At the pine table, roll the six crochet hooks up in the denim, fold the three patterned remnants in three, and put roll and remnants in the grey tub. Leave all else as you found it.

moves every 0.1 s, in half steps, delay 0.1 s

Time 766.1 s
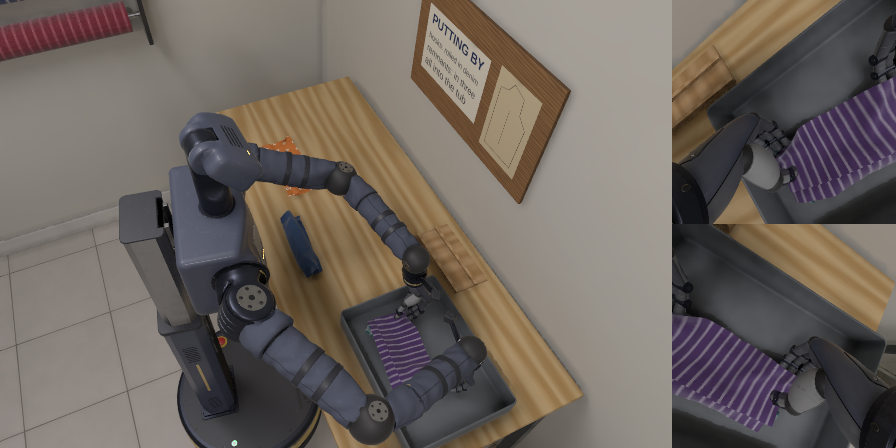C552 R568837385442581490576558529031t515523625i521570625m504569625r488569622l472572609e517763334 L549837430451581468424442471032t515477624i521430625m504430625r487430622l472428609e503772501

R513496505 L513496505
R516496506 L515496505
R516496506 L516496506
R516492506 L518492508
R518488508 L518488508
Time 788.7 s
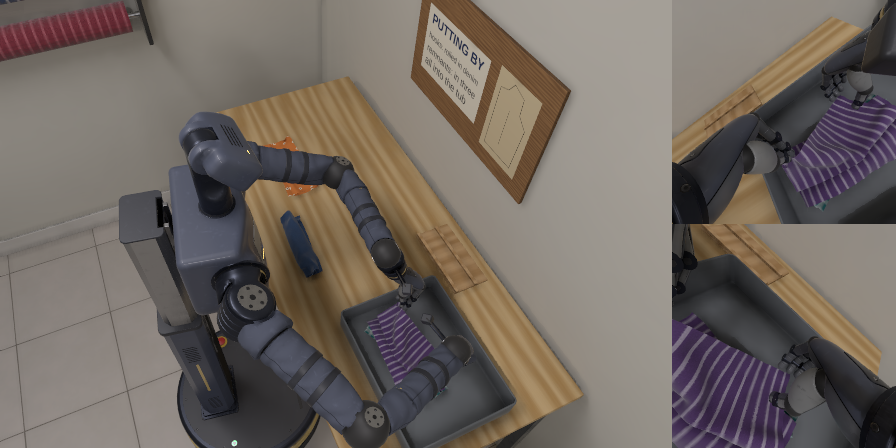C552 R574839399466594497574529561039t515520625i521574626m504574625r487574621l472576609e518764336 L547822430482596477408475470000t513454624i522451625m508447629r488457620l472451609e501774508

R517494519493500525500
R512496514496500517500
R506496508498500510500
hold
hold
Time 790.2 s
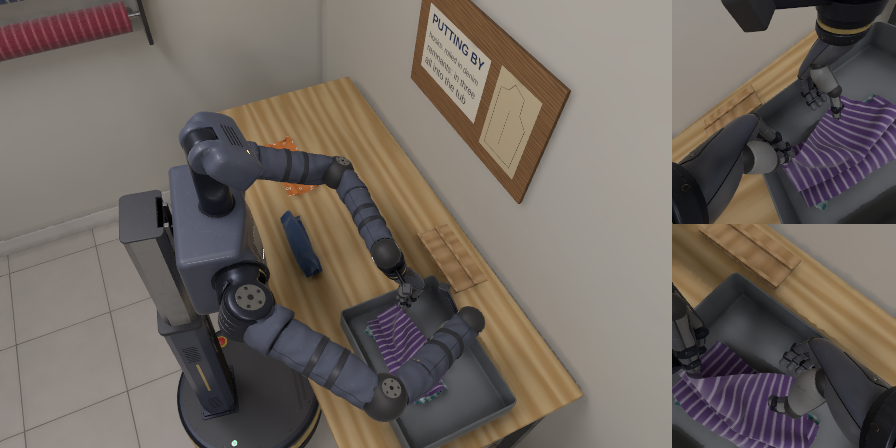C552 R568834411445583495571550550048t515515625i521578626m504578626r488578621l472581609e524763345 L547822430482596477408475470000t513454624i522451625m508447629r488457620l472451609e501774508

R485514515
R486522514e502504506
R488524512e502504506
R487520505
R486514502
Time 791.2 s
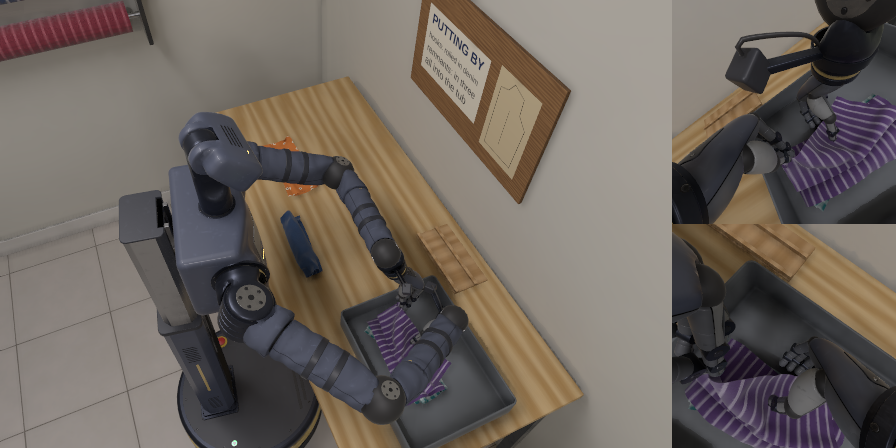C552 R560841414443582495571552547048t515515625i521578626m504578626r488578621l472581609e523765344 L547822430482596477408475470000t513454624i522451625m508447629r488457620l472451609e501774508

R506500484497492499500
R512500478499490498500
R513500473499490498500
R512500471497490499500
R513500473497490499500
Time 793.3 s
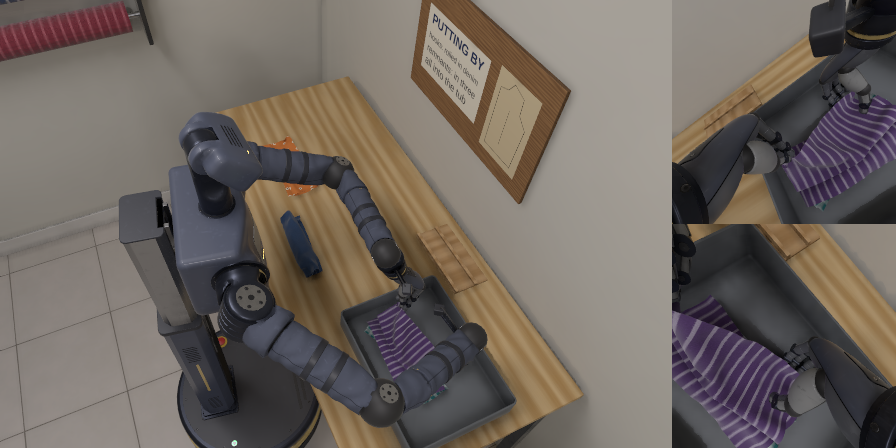C552 R569841397450584478561552560039t515522624i521574625m504576625r488572621l472575609e522764342 L547822430482596477408475470000t513454624i522451625m508447629r488457620l472451609e501774508

Rm500495500
R501502502t500503500i500499500m500499500r500496500l500495500
R503502501t501515496i499493498m500496499r500495500l500495500
R503500503t500504500i500495500m500495500l500495500
R502500504t500501500r500497500
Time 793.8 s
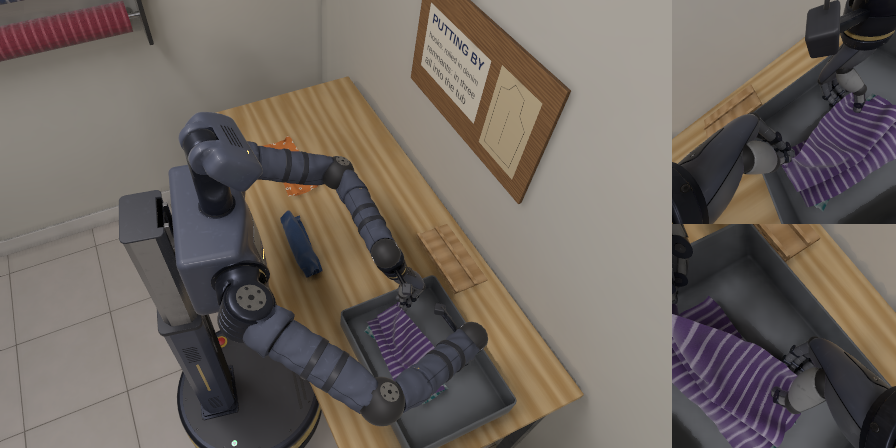C552 R570842397450584478560552560022t516531623i521566624m504570625r488567621l472569609e523765343 L547822430482596477408475470000t513454624i522451625m508447629r488457620l472451609e501774508

R501500502t499498502i500498501m500496501r500496500l500496500
R501500502t500502501i500497500m500495500e503494503
R503500501t500503500i500495500m500495500r500496500l501496500
R503500503t500503500i500497500r500496500l501496500
Rt500509497i500495498m500498499r500495500l500495500
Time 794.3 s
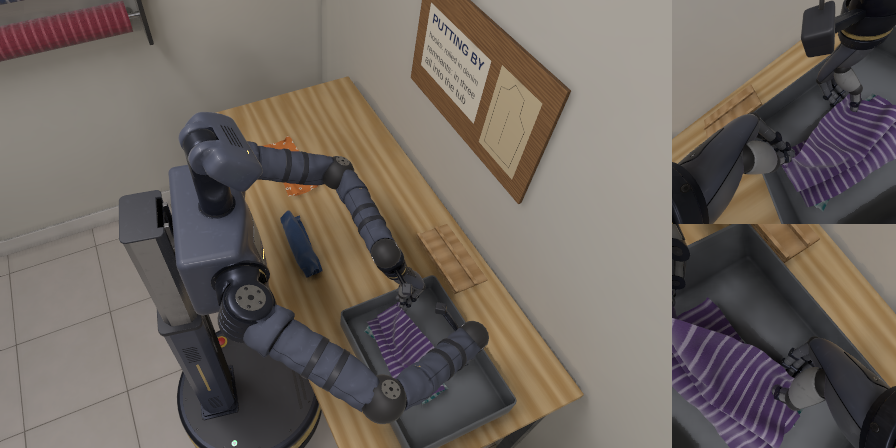C552 R570842398450584478560552560015t515531624i521561626m504562625r488562621l472563609e523764344 L547822430482596477408475470000t513454624i522451625m508447629r488457620l472451609e501774508

R501502502t500502500i500496500m500497500r500498500l500497500
R501502502t500502500i500496500m500495500r500496500l500495500
R502500504t500500501r500496500l500495500
R503500503t500503501i500495500m500495500r500495500l500495500
Rt500503500m500495500r500495500l500495500
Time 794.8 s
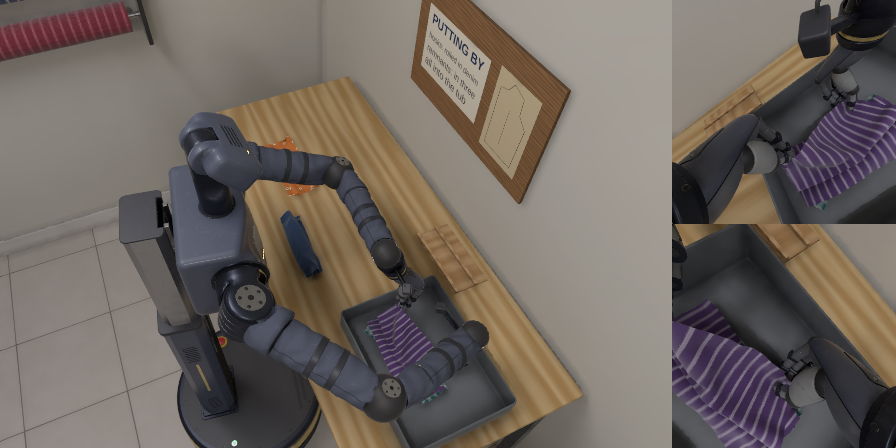C552 R571842399450584478560552560005t515536624i521556625m504557625r488555621l472556609e524764345 L547822430482596477408475470000t513454624i522451625m508447629r488457620l472451609e501774508

Rt500504500i500495500m500495500r500495500l500495500
Rt500505500i500495500m500495500r500495500l500495500
Ri500495499m500495500r500496500
Rt500506500m500495500r500497500
Rt500508499m500499500
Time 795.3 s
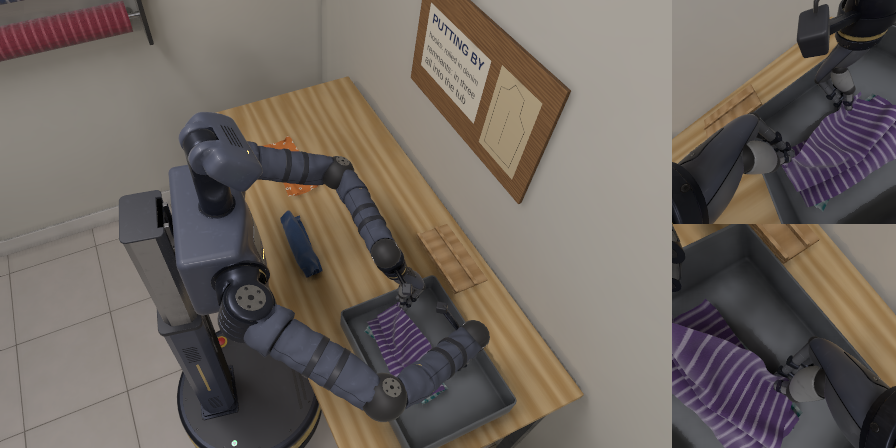C552 R571842399450584478560552560000t515538625i521551626m504549626r488548622l472549609e524764345 L547822430482596477408475470000t513454624i522451625m508447629r488457620l472451609e501774508

Rt502520492i499489495m501495497
Rt504533485i497482492m501491495
Rt505539479i496479490m501489494
hold
hold
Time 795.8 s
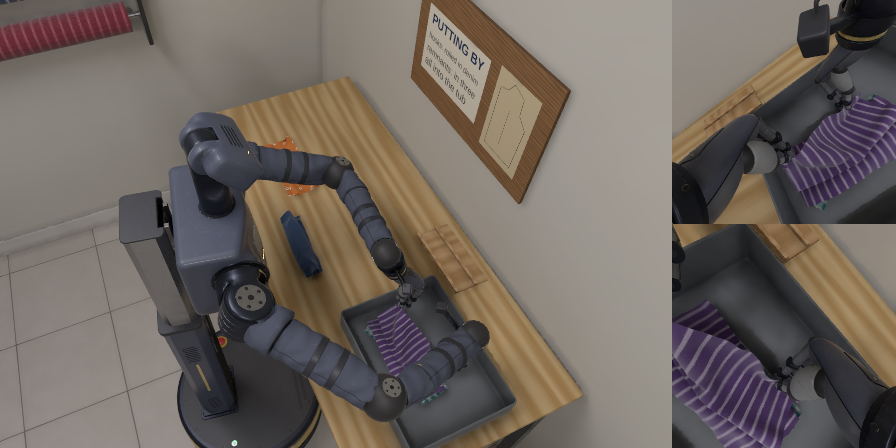C552 R571842399450584478560552560000t514541625i522547625m503547625r488547622l472549609e524764345 L547822430482596477408475470000t513454624i522451625m508447629r488457620l472451609e501774508

hold
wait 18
R497492497501504497500
R493484494502508495500 L497498499
R489476489503512492500 L495496498500498500500
R487470484504514490500 L492494497
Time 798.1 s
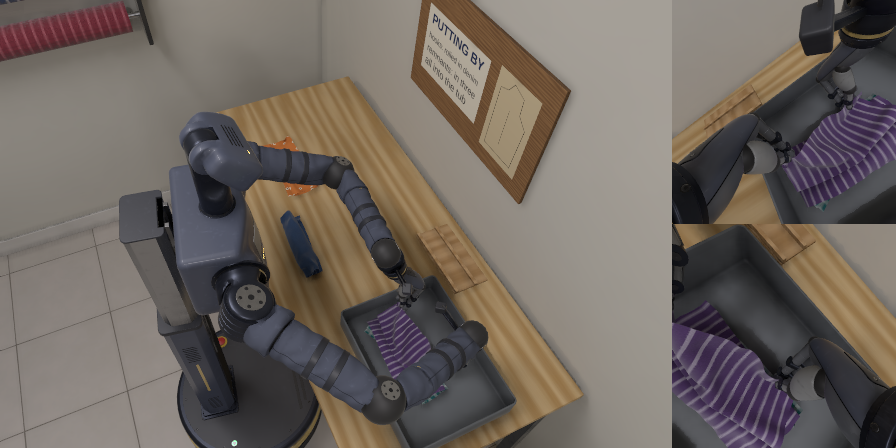C552 R571841398451585480563550559000t514542625i522548625m503547625r488547622l472549609e523763343 L547822430482596477408475470000t513454624i522451625m508447629r488457620l472451609e501774508

R486468482505516487500 L492494497500498500500
R485468485506518489500 L495496498
R485468485504516490500 L495496498502498499500
R484468483504516490500 L493494499
R483468481505514491500 L493494499500498500500
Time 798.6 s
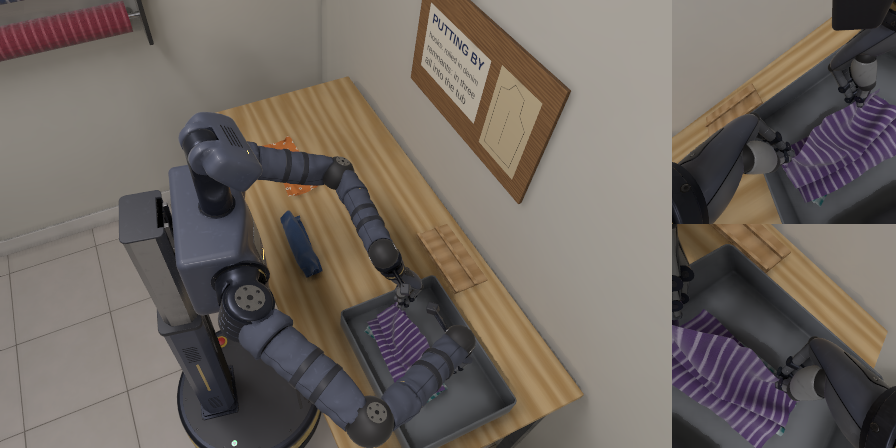C552 R567832394459591491577539550000t514542625i522548625m503547625r488547622l472549609e513758328 L545821429482596478408476468000t513454624i522451625m508447629r488457620l472451609e501774508

R484466478503512492500 L495494498
R484466478503512492500 L495494498501498502500
R483466479503512492500 L495494498
R483470479503512492500 L495494498e504490498
R481474480503512492500 L493494499502498499500
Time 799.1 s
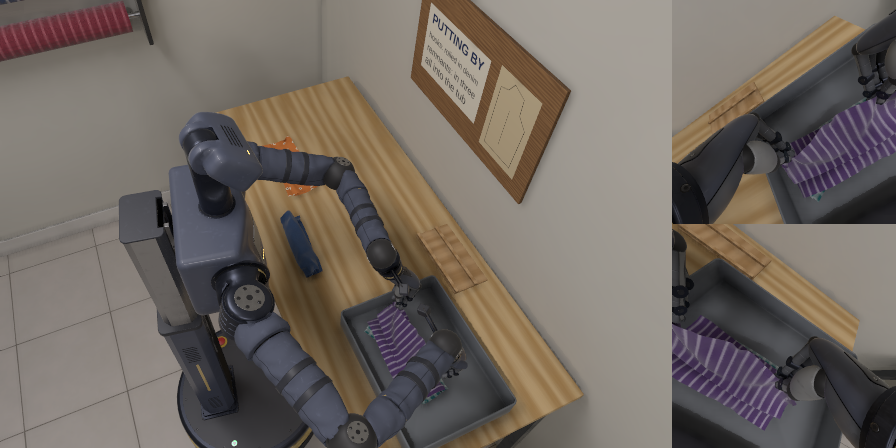C552 R563824389466594498585532542000t514542625i522548625m503547625r488547622l472549609e506755321 L544820429482596478409475466000t513454624i522451625m508446629r488457620l472451609e502774507

R478480483503512492500 L492496497
R475486487503510492500t506536481 L490498496
R471494488504506494500 L482500494501500497500
R469500487504502494500 L473500492502500495500
R464502487501500493500 L465502489501500493500
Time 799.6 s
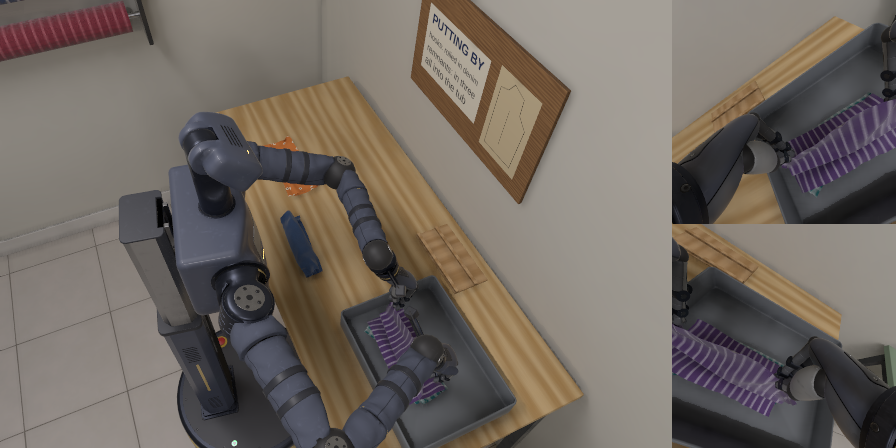C552 R557819385473596505591524535000t514542625i522548625m503547625r488547622l472549609e496752313 L541819428483596479409476465000t513454624i522451625m508446629r488457620l472451609e502773507

R462502488502500495500 L462502486501500493500
R463504489502500495500 L462504486502500495500
R465508489 L464506487503500497500
R468512490502500499500 L468512490
R469514489 L470516491
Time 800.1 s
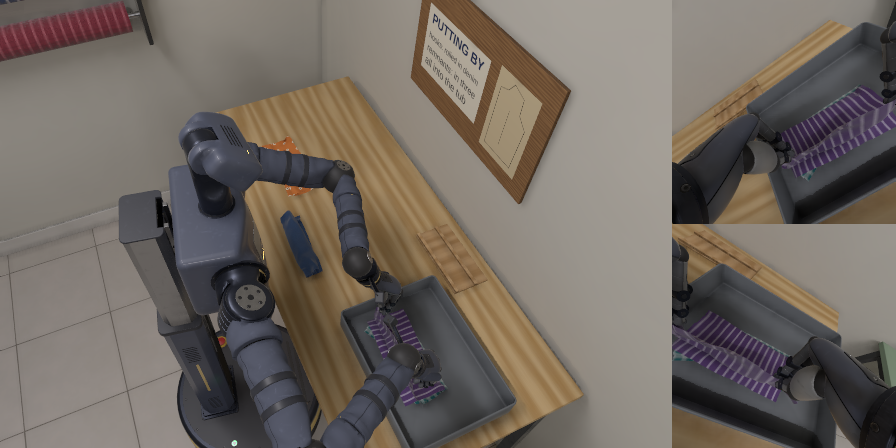C552 R548820382478597506592518535000t514542625i522548625m503547625r488547622l472549609e487750308 L532820424489597480408482465000t513454624i522451625m508446629r488457620l472451609e501775505

R476514490 L475514491e498506496
R484510494 L482510494
R492506497 L492506497
hold
hold
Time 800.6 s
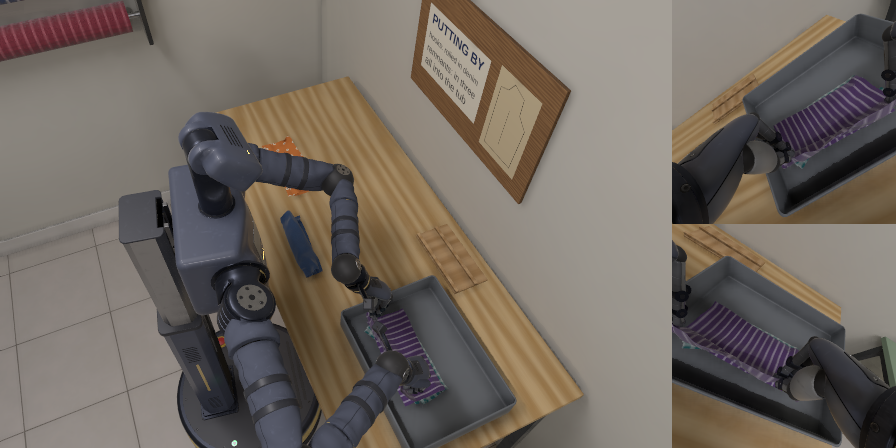C552 R542823379478597507592518535000t514542625i522548625m503547625r488547622l472549609e482749306 L526823423489597481408482465000t513454624i522451625m508446629r488457620l472451609e501777504

hold
hold
hold
R498500501499500498500
hold
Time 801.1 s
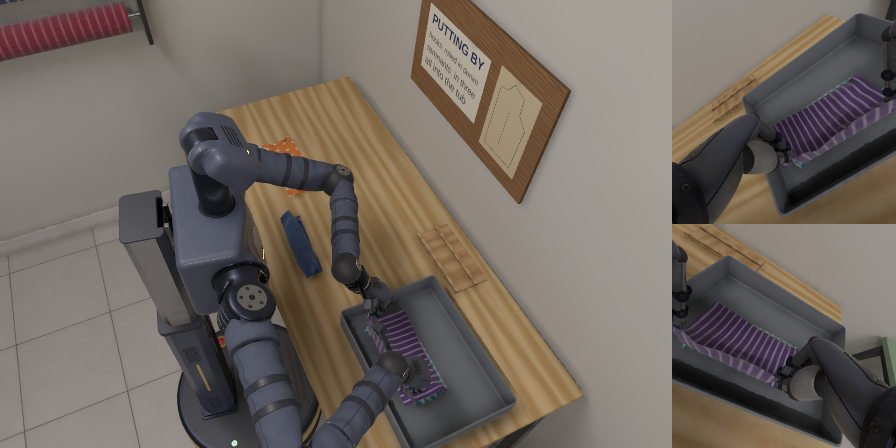C552 R542823379478597507592518535000t514542625i522548625m503547625r488547622l472549609e482749306 L526823422488597481408482465000t513454624i522451625m508446629r488457620l472451609e501777503

hold
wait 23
L498500501
R497506499 L496504500
R493512499501500502500 L493512499498500501500
R492518497499500503500 L492518497499500503500
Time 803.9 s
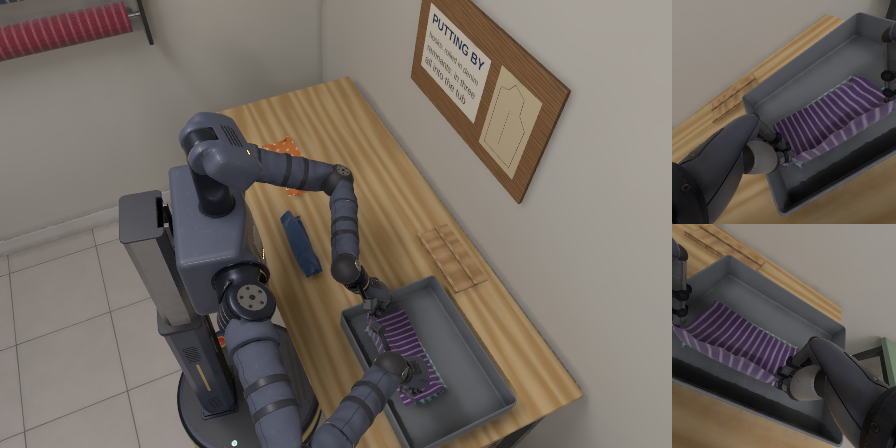C552 R541824379478597507592518535000t514542625i522548625m503547625r488547622l472549609e482749306 L526823422488597481408482465000t513454624i522451625m508446629r488457620l472451609e501778504

R495522498497500503500 L493522499500500504500
R503524501499500507500 L503524501496500506500
R510524504498500510500 L510526504495500509500
R518520506494502511500 L518520508496500512500
R521514509495500513500i496480490 L521512509495500513500
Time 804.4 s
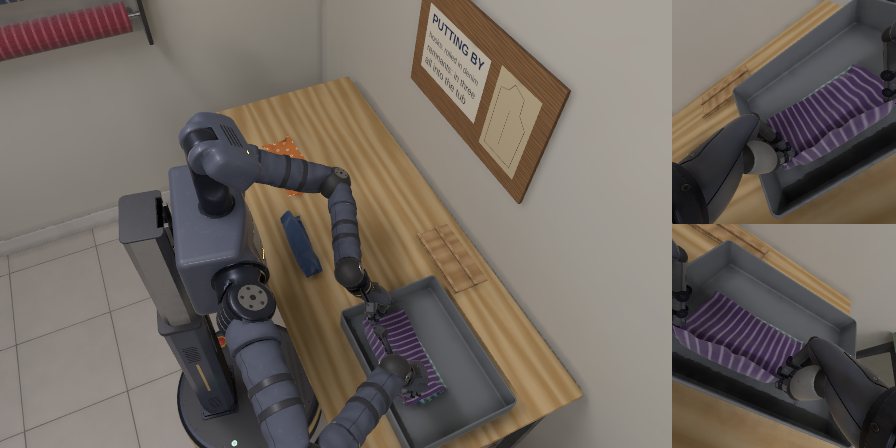C552 R542830379472596505590525535000t514542625i522548625m503547625r488547622l472549609e485751308 L526830422482596478409475466000t513454624i522451625m508446629r488457620l472451609e499781504

R526506511495500513500e541506520 L525508509493498514500
R528504510495500513500 L528508510495498513500
R530506509495500513500 L528508510495500513500
R528510510495500513500 L528506510495500513500
R526510511494500511500 L526508511496500512500e503490503
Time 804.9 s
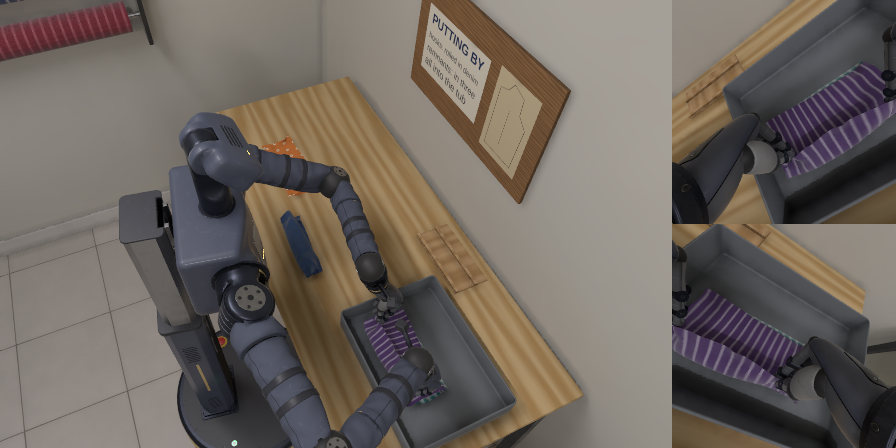C552 R549832382460592500587538533000t514542625i522549625m503547625r488547622l472549609e496754314 L532832425470592473414462467000t513454624i522451625m508446629r488457620l472451609e498782506

R525510509494500511500 L524510510496500510500e503494501
R525510509496500510500 L525510509495500509500
R524510510496500510500 L524512510496500510500
R518508508497500508500 L520508507497500508500
R513506505498500505500 L512506504498500505500
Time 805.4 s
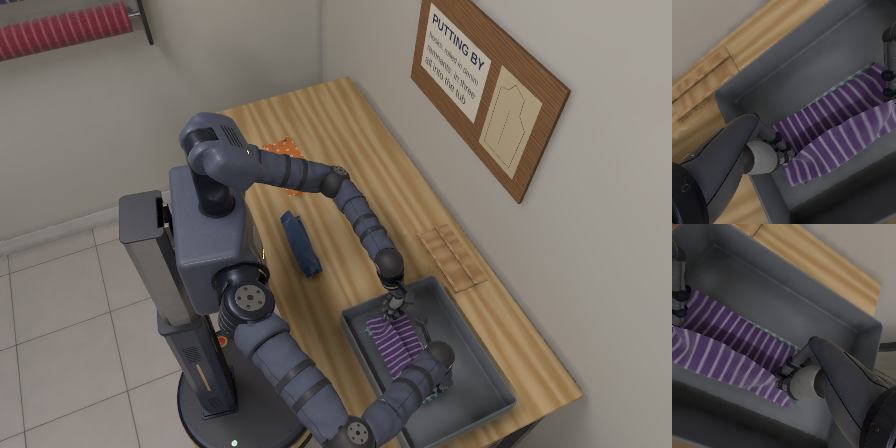C552 R555835384451587496582548531000t514543624i522549625m503547625r488547622l472549609e506757321 L539835427461587470418452469000t513454624i522451625m508446629r488457620l472451609e499781506

R505504502 L505504502499500503500
hold
R500500500
hold
hold
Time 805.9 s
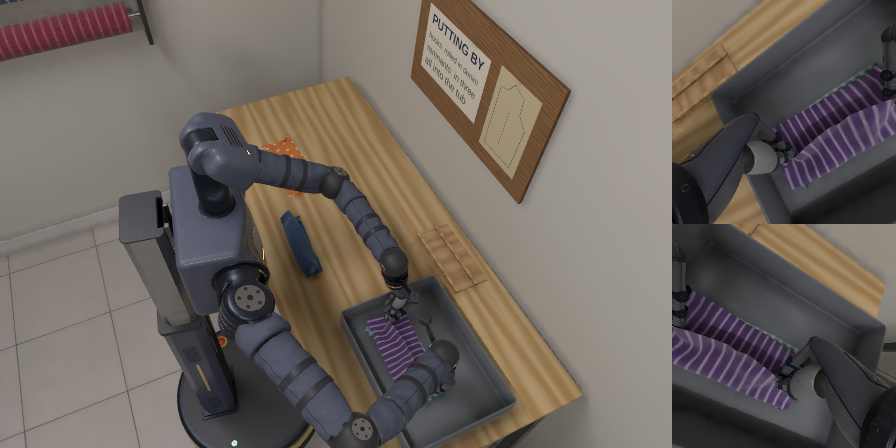C552 R556836385449586496581549531000t514543624i522549625m503547625r488547622l472549609e508757323 L540835427459586469419451469000t513454624i522451625m508446629r488457620l472451609e499782505

hold
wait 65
R505502502499500503500 L505502502499500503500
R510504504 L510504504
R518506506498500505500 L518506506498500505500
R523508508497500508500 L523508508497500508500
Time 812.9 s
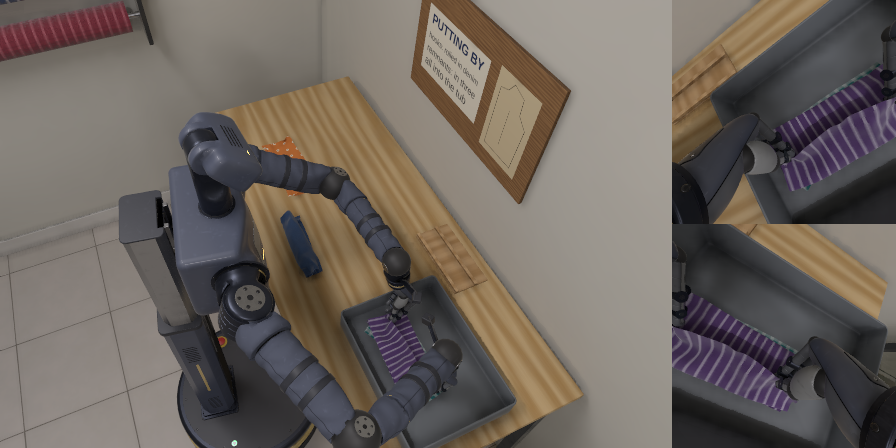C552 R558836385448585495580551531000t514543624i522549625m503547625r488547622l472549609e509758324 L541836428458585469420449469000t513454624i522451625m508446629r488457620l472451609e499782505

R524510510497500508500 L524510510497500508500e505490491
R523510508498500505500 L523510508498500505500e508486492
R518508506497500503500 L518506508499500503500e508486494
R513504505 L513504505499500503500e507488495
Le504492498
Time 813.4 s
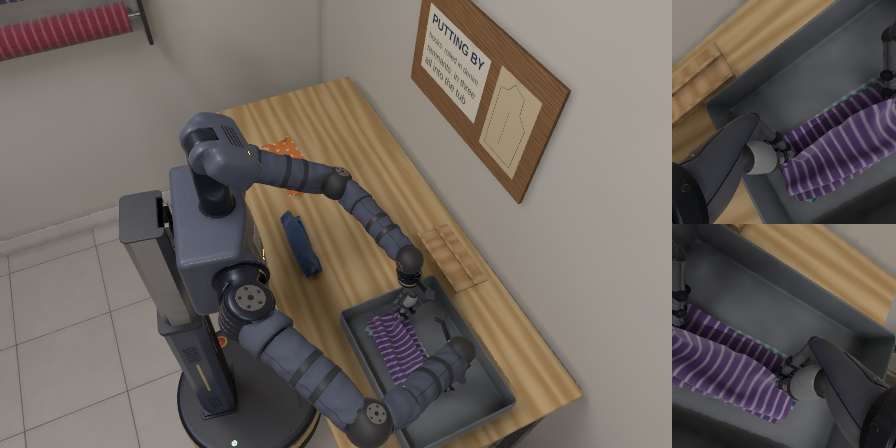C552 R564839387443582493577556530000t514543624i522549625m503548625r488547622l472549609e516760332 L547838430453582467423444471000t513454624i522451625m509446629r488457620l472451609e500779503

R501500502500500500500
hold
hold
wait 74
R502500499 L503500501
Lt506466482i496520490
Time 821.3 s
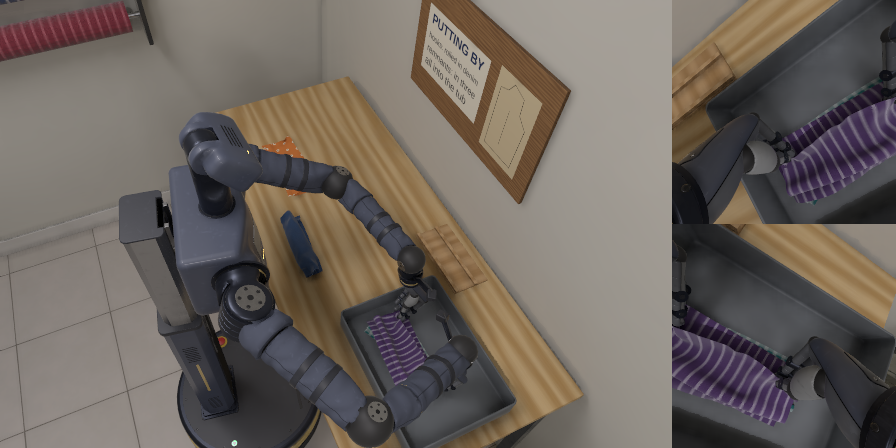C552 R564839387443582493577556530000t514543624i522549625m503548625r488547622l472549609e516760332 L548838430453582467423444471000t513454624i522451625m509446629r488457620l472451609e501778503

R503498501t504525488i498487494m502496497r500504500l500504500 L503498501t505477489i498513494m496512493r499496501l499496501
R503496503t503511496i499495498m502500499 L503496501t503492496i499505497m496507495r499493501
R506492504t501491499i498509500m500513500r500510500l500513500 L505494502t503512500i498489500m498494497r499483502l500488500
R505492502t500480500i495520500m500524502r500519500l500517500 L505492502t504525501i498474503m500484497r500476502l501480500e506484500
R506494504t501477499i497524499m500521499 L506494504t505527501i497477501m500483497r500483501e509478501
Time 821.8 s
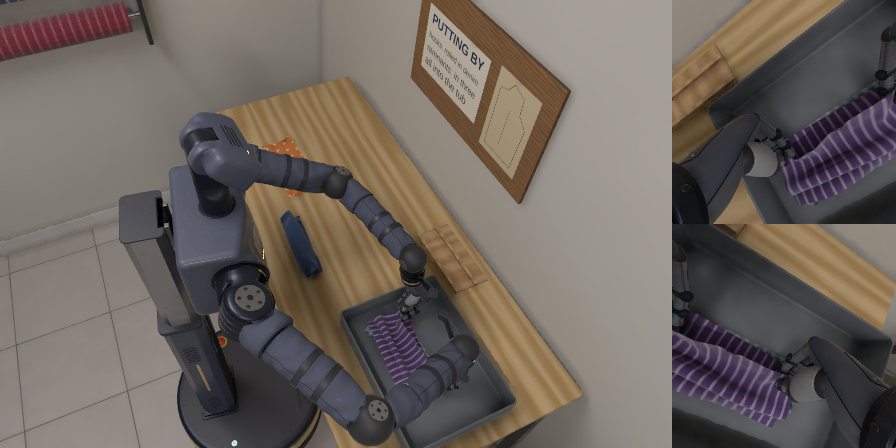C552 R565838388443582493577556530000t515540624i523554626m504556625r488555621l472558609e516760332 L549838430453582467423444471000t513458623i523448624m505443626r487444621l472442609e501778502

R508496503t500486500i498514499m501510499r500511500l500509500 L509496505t501515500i498485500m499490499r500491500e507482501
R510496502t500497500i500503500m500500499l500505500 L510496504t500503500i499496500m499498500
R510496504t500502501i500497501 L510496504t499498500i501500500
R511496506m500498500 L510496504m500501500
R511496506 L510496504i500501500
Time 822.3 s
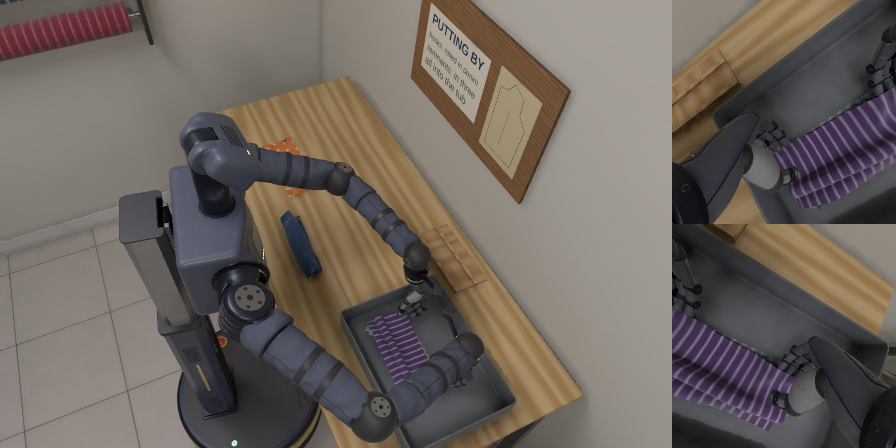C552 R568837389443582493577556530031t515524624i521570626m504570625r487569622l472571609e518760335 L552836432453582467423444471032t515477624i521430625m504430625r487431622l473429610e502774502

R516496506 L513496505t500499500
R518494506 L518496506i500501500
R518492506 L518492508
R518488508 L518488508
R516480506 L516480508
